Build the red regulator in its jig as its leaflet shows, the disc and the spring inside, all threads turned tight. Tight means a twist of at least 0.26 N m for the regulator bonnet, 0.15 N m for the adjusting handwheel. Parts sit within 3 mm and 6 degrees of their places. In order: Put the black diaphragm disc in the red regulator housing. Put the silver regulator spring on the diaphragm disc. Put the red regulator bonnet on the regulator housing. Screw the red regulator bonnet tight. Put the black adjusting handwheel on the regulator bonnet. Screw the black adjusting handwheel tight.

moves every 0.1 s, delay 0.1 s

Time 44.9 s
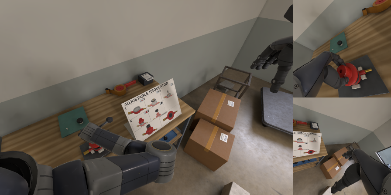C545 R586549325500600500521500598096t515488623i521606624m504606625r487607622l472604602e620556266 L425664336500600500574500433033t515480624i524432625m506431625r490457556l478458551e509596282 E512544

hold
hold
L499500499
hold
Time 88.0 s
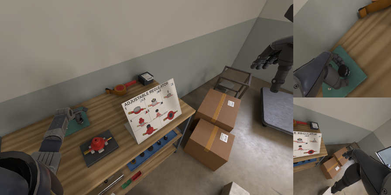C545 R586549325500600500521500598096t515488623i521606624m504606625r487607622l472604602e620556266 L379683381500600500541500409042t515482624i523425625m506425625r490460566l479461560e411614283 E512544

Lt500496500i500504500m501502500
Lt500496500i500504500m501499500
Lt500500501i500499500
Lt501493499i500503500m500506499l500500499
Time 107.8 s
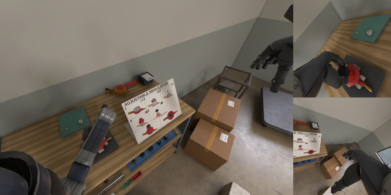C545 R586549325500600500521500598096t515488623i521606624m504606625r487607622l472604602e620556266 L425665336500600500599500513033t515478624i523430625m505429625r490460563l479461556e433631264 E512544

L500501498500544499500r500500497l501499498
L501501498500544500500m500516495l500500498
L501500500501541500500t501469490r500499497l500500498
L501500500501540500500
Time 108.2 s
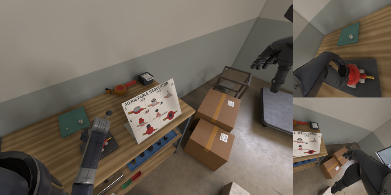C545 R586549325500600500521500598096t515488623i521606624m504606625r487607622l472604602e620556266 L425665336501600499588499453033t517478624i524430625m506429625r490460560l479460554e454634246 E512544

L500500499501541501500r500499497l500499498
L500500498501541501500
L499500498501542500500
L499500498501544500500m500516494r500499499l500499499
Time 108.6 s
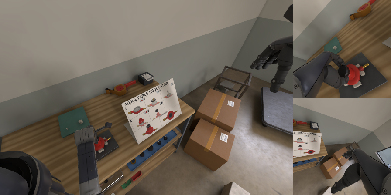C545 R586549326500600500521500598096t515488623i521606624m504606625r487607622l472604602e620556266 L425665335500600499544499410033t516478624i524430625m506429626r490459557l478459552e464633243 E512544

L498501498500547500500
L498501499500551499500
L498501499500553499500r500499499
L498501499500553500500e442498519
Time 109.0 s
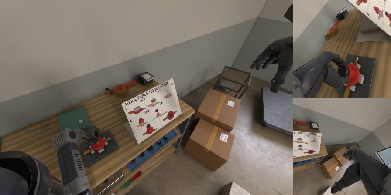C545 R586549326500600500521500598096t515488623i521606624m504606625r487607622l472604602e620556266 L425665335500600500471500404033t516478624i524430625m506429625r490458556l478458551e449635250 E512544

L498501499500553500500
L497501498499553499500
L498501499499553499500
L498501499500553500500
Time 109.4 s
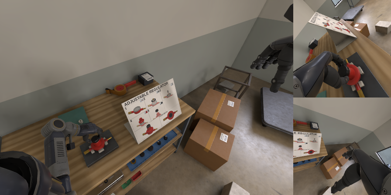C545 R586549326500600500521500598096t515488623i521606624m504606625r487607622l472604602e620556266 L425665335500600500410500455033t516478624i524430625m506429625r490457556l478458551e424629260 E512544

L497501499500553500500
L497501499499552500500
L497501500499537500500t500470490
L498501500499515501500
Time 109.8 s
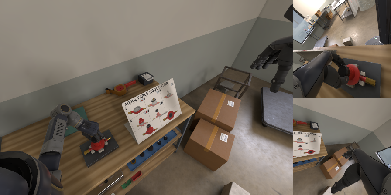C545 R586549326500600500521500598096t515488623i521606624m504606625r487607622l472604602e620556266 L425665335500600500405500531033t516478624i524430625m506429625r490457556l478458551e412620274 E512544

L498501499500503501500
hold
Lt500473492i498515496m500514495
Lt500487497i499507498m500507498
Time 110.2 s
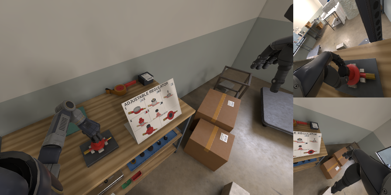C545 R586549325500600500521500598096t515488623i521606624m504606625r487607622l472604602e620556266 L425665335501600500407501538033t516478624i524430625m506429625r490457556l478458551e412619275 E512544

Lt500501500i500499500m500499500
Lt500502500i500498500m500499500
Lt500503500i500498500m500498500
Lt500504500i499497500m500497500
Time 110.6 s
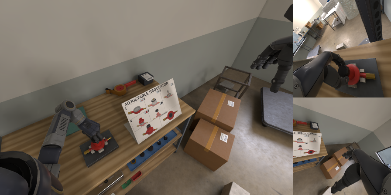C545 R586549326500600500521500598096t515488623i521606624m504606625r487607622l472604602e620556266 L425665335501600500407500538038t516480624i525427626m507426626r490457556l478458551e412619275 E512544

Lt500506500i499494500m500494500r500502502l500501501
Li499494499m500494499r500502506l501502506
Lt499502500m500497499r500500505l500501504
Li500499500r500501504l500501503
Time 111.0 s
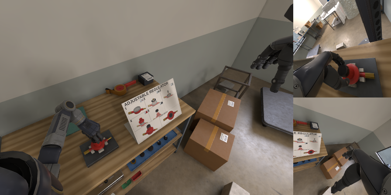C545 R586549325500600500521500598096t515488623i521606624m504606625r487607622l472604602e620556266 L424665335500600500407500537050t516485624i524421625m507420625r490459561l479460555e412619275 E512544

Li500501500m500501500r500500502l501502503
L501499498500484500500r500500502l501502503e502506489
L501499498500462500500i500501500r500500502
L500499498500450500500r500500502
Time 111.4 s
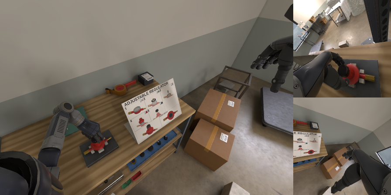C545 R586549325500600500521500598096t515488623i521606624m504606625r487607622l472604602e620555265 L424665335500600500400500510049t515485624i524422625m507421625r490459563l479462558e415623268 E512544

L500499498500447500500m500501500r500500502l500500501
L501499499500447500500r500500502
L501500500500448501500l500499501
L501500500500448501500l500499501
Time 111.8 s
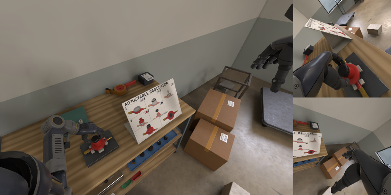C545 R586549326500600500521500598096t515488623i521606624m504606625r487607622l472604602e620555266 L425665335500600499425500434048t515485624i524422625m506422625r490459565l479462559e434633255 E512544

L501499499500448500500
L501499499500448500500
L500500499500448501500
L500500499500450501500e540495485
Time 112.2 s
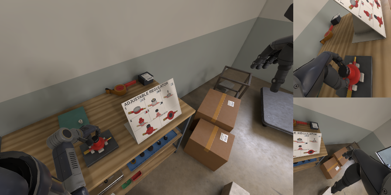C545 R586549326500600500521500598096t515488623i521606624m504606625r487607622l472604602e620555266 L424665335501600499497499400048t515485624i524422625m507422625r490459566l479461559e458634246 E512544

L501500500500454501500
L501499501500457501500e517496495
L501500501500459501500
L500500501500459501500
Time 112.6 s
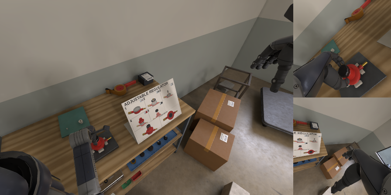C545 R586549326500600500521500598096t515488623i521606624m504606625r487607622l472604602e620556266 L425665335500600500561500421048t515485624i524422625m507422625r490459566l479461559e466633243 E512544

L501501500499461500500
L499501499499463500500
L497502497499463500500
L497501497499460500500
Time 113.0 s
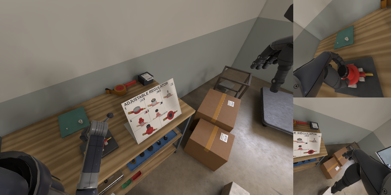C545 R586549326500600500521500598096t515488623i521606624m504606625r487607622l472604602e620556266 L425665335500600500595500468048t515485624i524422625m507422625r490459566l479461559e442634250 E512544

L498499499500457500500
L500498501500465500500
L501498501499483500500
L501499499
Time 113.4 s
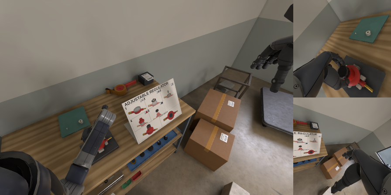C545 R586549326500600500521500598096t515488623i521606624m504606625r487607622l472604602e620556265 L425665335499600500599501515048t515485624i524422625m507422625r490459566l479461559e431631265 E512544

hold
L499499498500500499500
Lt500495500i500505500m500504500
hold
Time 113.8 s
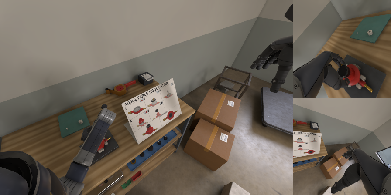C545 R586549325500600500521500598096t515488623i521606624m504606625r487607622l472604602e620556266 L425664336500600500599500516047t515484624i524423625m506423625r490459566l479461559e431631266 E512544

Lm500504500
Lt500496500i500504500m500504500
L500500499t500501500i500504500m500504500
Li500504500m500504500
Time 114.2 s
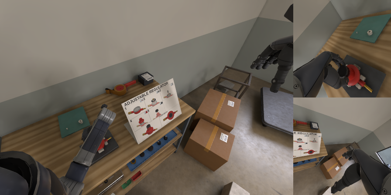C545 R586549325500600500521500598096t515488623i521606624m504606625r487607622l472604602e620556266 L425665335500600500599500516038t515481624i524428625m506427625r490459566l479461559e431630266 E512544

Lt500497500i500501500m500501500
Lt501484497i499506499m500506498r500500498l500500498
Lt503472493i499511497m499511496r500500497
Lt503469491i498515496m499514495l501500497
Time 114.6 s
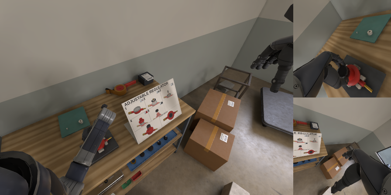C545 R586549325500600500521500598096t515488623i521606624m504606625r487607622l472604602e620556266 L425665336500600500599500515035t515479624i524430625m506429625r490459564l479461558e431630266 E512544

L499500498500508500500t503469491i498516496m499516495r500500497
L499500498500526500500r500500497l501499497e506506473
L500501498500539499500e525510457
L501501498500541499500t502469490m500514495r499500497l500500498
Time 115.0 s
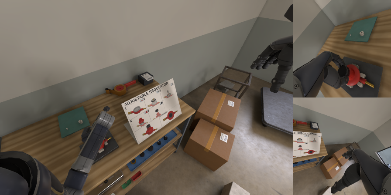C545 R586549325500600500521500598096t515488623i521606624m504606625r487607622l472604602e620556266 L425665335501600500598499481033t516479624i524431625m505430625r491459561l479460555e436633255 E512544

L501501498500539500500l500500498
L501500499501537500500r500499497l500500498e575498476
L500500499501538501500
L500500499501540501500t500469490r500499498l500499498
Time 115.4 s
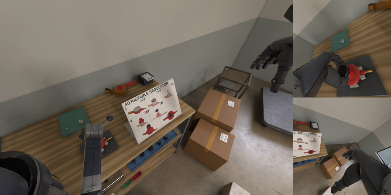C545 R586549326500600500521500598096t515488623i521606624m504606625r487607622l472604602e620556266 L425665335500600499571499429033t516478624i524430625m505430625r490459558l479460553e464633244 E512544

L499500498501542500500
L498500498501544500500
L498501498500547500500r500499499l500499499
L498501499500550500500
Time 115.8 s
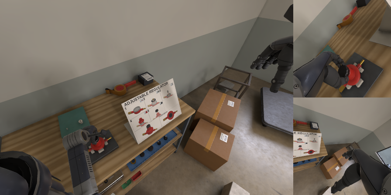C545 R586549326500600500521500598096t515488623i521606624m504606625r487607622l472604602e620556266 L425665335500600500511500401033t516478624i524430625m505430625r490458556l478459551e461634245 E512544

L498501499500552500500
L498501499500553500500e442500518
L497501499500554499500
L497501498499553499500
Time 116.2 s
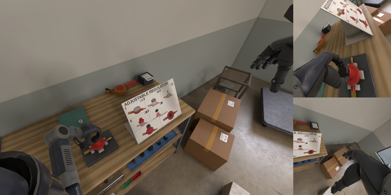C545 R586549326500600500521500598096t515488623i521606624m504606625r487607622l472604602e620556266 L425665336499600500436500424033t516478624i524430625m505430625r490458556l478458551e438634252 E512544

L498501499499553500500t500470490r499499500
L498501499499553500500
L497501499499553500500
L497501499500553500500
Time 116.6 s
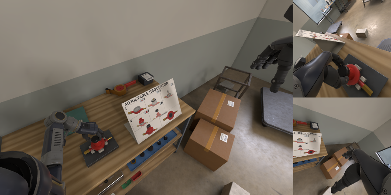C545 R586549326500600500521500598096t515488623i521606624m504606625r487607622l472604602e620556266 L425665335500600500400500494033t515478624i524430625m505430625r490457556l478458551e417625266 E512544

L498501500500547500500e475475536
L498501500499526500500
hold
Lt499470490i498516495
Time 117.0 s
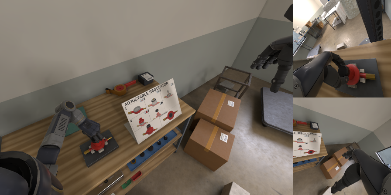C545 R586549326500600500521500598096t515488623i521606624m504606625r487607622l472604602e620556266 L425665335501600500407501537033t515478624i524430625m505429625r490457556l478458551e410618275 E512544

hold
Lt499480495i499511497m501510497
Lt500495499i500502499m500503499
Lt501501500i500499500m500499500
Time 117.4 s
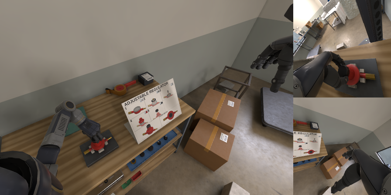C545 R586549326500600500521500598096t515488623i521606624m504606625r487607622l472604602e620556266 L425665336501600500407501537034t515478624i524429625m506429625r490457556l478458551e410618275 E512544

Lt501502500i499498500m499498500
Lt500503500i499497500m500497500
Lt500506500i499495500m500495500r500500501l500500501
Li500494500m500494500r500503503l500501504
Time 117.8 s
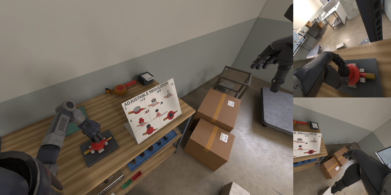C545 R586549326500600500521500598096t515488623i521606624m504606625r487607622l472604602e620556266 L425665335500600500407500537042t515482624i524425625m506425625r490457556l478458551e410618274 E512544

Li500495500m500496500r500502506l501503504
L499499498500501500500t500501500i500498500m501499500r500500504l500501504
Li500501500r500500503l500500502
L500499499500493500500r500500502l501500502
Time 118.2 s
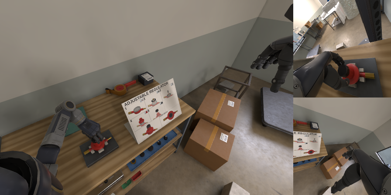C545 R586549325500600500521500598096t515488623i521606624m504606625r487607622l472604602e620556266 L424665335500600500407500538049t515485624i524421625m506421625r490459561l478460556e410618275 E512544

L501500499500473500500i500501500r500500502l501500502
L501500498500455501500r500500502
L501499498500448500500r500500502l500500502
L501498498500447500500r500500502
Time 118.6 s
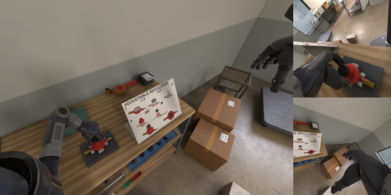C545 R586549325500600500521500598096t515488623i521606624m504606625r487607622l472604602e620556266 L425665335500600500402500479048t515485624i524422625m507422625r490459564l478460558e420627262 E512544

L501499499500447500500r500500502
L501500500500448501500r500501501l501500501
L501500500500448501500r500501501
L500499499500448500500
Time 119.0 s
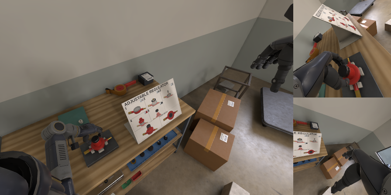C545 R586549326500600500521500598096t515488623i521606624m504606625r487607622l472604602e620556266 L425665335500600499448500414048t515485624i524422625m507422625r490460566l479460559e444634251 E512544

L500499499500448500500
L501500499500449501500e549496485
L500500499500452501500
L500499500500455501500e525494493
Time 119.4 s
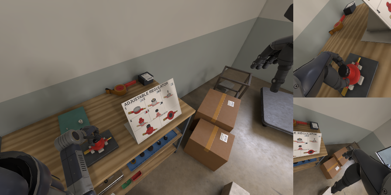C545 R586549326500600500521500598096t515488623i521606624m504606625r487607622l472604602e620556266 L424665335501600500524500403048t515485624i524422625m507422625r490460566l479460559e464633244 E512544

L501500501500458501500
L501500501500459501500
L501501500499462500500e479505506
L500501500499467500500
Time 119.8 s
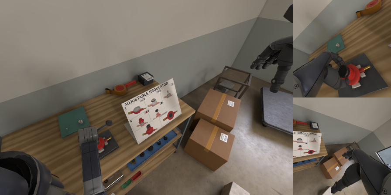C545 R586549326500600500521500598096t515488623i521606624m504606625r487607622l472604602e620556266 L425665336501600500577499436048t515485624i524422625m507422625r490460566l479460559e464633245 E512544

L499501498499471500500e430505513
L497502497499472501500
L497501498500470500500
L498500499500464500500
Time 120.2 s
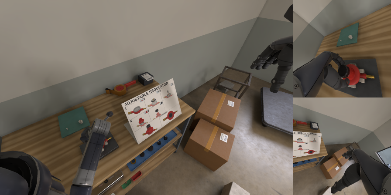C545 R586549326500600500521500598096t515488623i521606624m504606625r487607622l472604602e620556266 L424665335499600500597501477048t515485624i524422625m507422625r490460566l479460559e437633253 E512544

L501499500499461500500
L502497501500473499500
L501498500500490499500
hold
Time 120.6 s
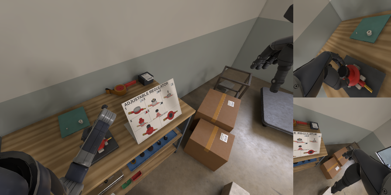C545 R586549325500600500521500598096t515488623i521606624m504606625r487607622l472604602e620556265 L424665335499600500599501516048t515485624i524422625m507422625r490460566l479460559e430630265 E512544

L500500498
Lt500497500i500503500m500503500
Lt500495500i500505500m500505500
Lm500505500
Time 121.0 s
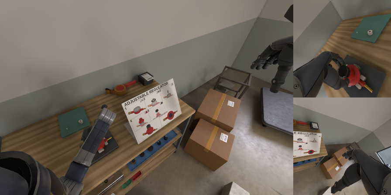C545 R586549325500600500521500598096t515488623i521606624m504606625r487607622l472604602e620556266 L425665336500600500599500516044t515483624i524424625m506424625r490460566l479460559e431630266 E512544

Lt500496500i500505500m500505500
Lt500496500i500505500m500505500
Lt500501500i500505500m500505500
Lt500499500i500501500m500501500
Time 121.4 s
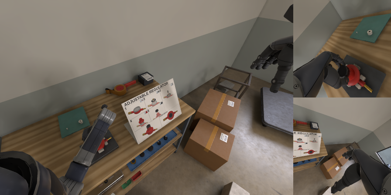C545 R586549325500600500521500598096t515488623i521606624m504606625r487607622l472604602e620556266 L425665335500600500599500516037t515481625i524429626m507428626r490460566l479460559e430630266 E512544

Lt501488498i499504499m500505498r500500499l500500499
Lt502475494i499509497m499510496r500500497l500500497
Lt503467490i498514496m499514494
L499499499500502500500t503469490r500500497
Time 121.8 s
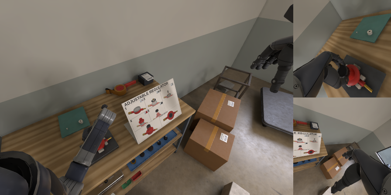C545 R586549325500600500521500598096t515488623i521606624m504606625r487607622l472604602e620556266 L425665335500600500599500515034t515478624i524430625m506429625r490460564l479460557e430630266 E512544

L499500498500517500500t503469490i498515496m500516494r500500497l501499498
L499500498500534499500m500515495l501499498
L500500498500540499500t502470490r500500497l501499498
L500500499501539500500r500499497l500500498
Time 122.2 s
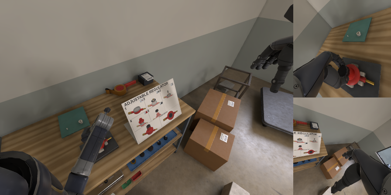C545 R586549325500600500521500598096t515488623i521606624m504606625r487607622l472604602e620556266 L425665335501600499597499474033t517478624i524430625m506430625r490460561l479459555e438634253 E512544

L500500499501537500500e577503470
L500499500501537501500t500470490r500499497l500500498
L500499499501539501500
L499500499501541500500
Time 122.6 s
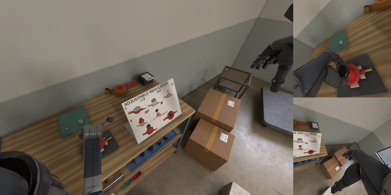C545 R586549326500600500521500598096t515488623i521606624m504606625r487607622l472604602e620556266 L425665335500600499566499425033t516478624i524430625m506429625r490459557l479459552e465633244 E512544

L499500499501543500500t500470490r500499499l500499499
L498500498501545500500
L498500499500548500500
L498500499500551500500r499499499
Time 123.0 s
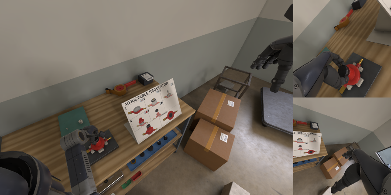C545 R586549326500600500521500598096t515488623i521606624m504606625r487607622l472604602e620556266 L425665335500600499503499400033t516478624i524430625m506429625r490458557l478458551e460634245 E512544

L498500499500553500500
L498500499500553500500e440497517
L498500499500553499500
L498501498499553499500
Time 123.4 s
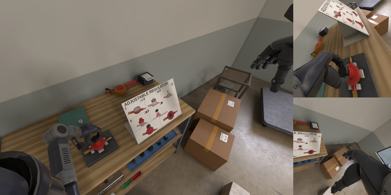C545 R586549326500600500521500598096t515488623i521606624m504606625r487607622l472604602e620556266 L425665336500600500430500429033t516478624i524430625m506430625r489458556l478458551e436633253 E512544

L499501499499553500500
L498501499500553500500
L498501499500554500500
L498501499499553500500e468472540
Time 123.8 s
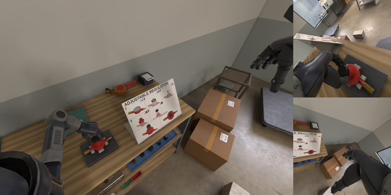C545 R586549326500600500521500598096t515488623i521606624m504606625r487607622l472604602e620556266 L425665336500600501400500503033t516478624i524430625m506430625r489458556l478458551e415624267 E512544

L498501499499539500500
L499500499499517501500
hold
hold
